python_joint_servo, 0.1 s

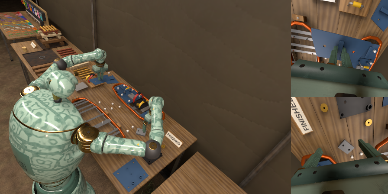R joints 102 65 -75 102 -134 128 96, 511 -372 933, 0 0 -100, -96 27 0, 110. L joints 114 30 -81 73 143 -133 -12, 611 202 995, -1 1 -100, 96 -26 -1, 13. Torso joints 202. Base. Camera -238 -719 1829, 68 39 -62, 57 -81 12
right.servo_j([1.782, 1.143, -1.313, 1.773, -2.347, 2.241, 1.672])
right.gripper.move(0.110)
left.servo_j([1.985, 0.525, -1.421, 1.273, 2.490, -2.322, -0.216])
left.gripper.move(0.013)
torso.move(0.202)
base.move(0.000, 0.000, 0.000)

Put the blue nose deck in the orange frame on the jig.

right.servo_j([1.782, 1.143, -1.312, 1.774, -2.347, 2.241, 1.673])
left.servo_j([1.985, 0.525, -1.421, 1.275, 2.491, -2.321, -0.215])
left.gripper.move(0.000)
base.move(-0.001, 0.019, -0.077)
